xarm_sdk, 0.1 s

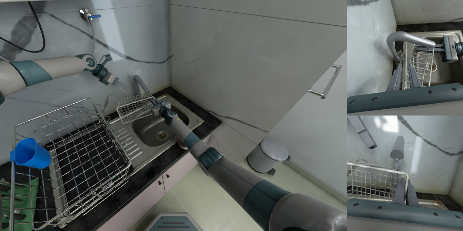R 858 168 971, 81 59 0, 59 -81 0, 5. L 821 304 1075, 43 -38 -81, -66 -75 0, 18. Base. Head 0 46. Camera 138 3 1531, 69 0 -72, 0 -100 0
right.set_servo_cartesian([857.9, 168.0, 971.1, -141.9, -89.9, -1.9])
right.set_gripper_position(36)
left.set_servo_cartesian([821.2, 304.3, 1075.0, 180.0, -35.4, -41.5])
left.set_gripper_position(122)
base.move(0.0, 0.0, 0.0)
head.move(-0.1, 45.9)

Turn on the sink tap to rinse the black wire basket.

right.set_servo_cartesian([860.6, 170.5, 971.7, -73.9, -89.5, -69.4])
right.set_gripper_position(0)
left.set_servo_cartesian([821.2, 304.2, 1075.0, 180.0, -35.4, -41.5])
base.move(0.0, -0.1, 0.0)
head.move(-0.2, 45.9)
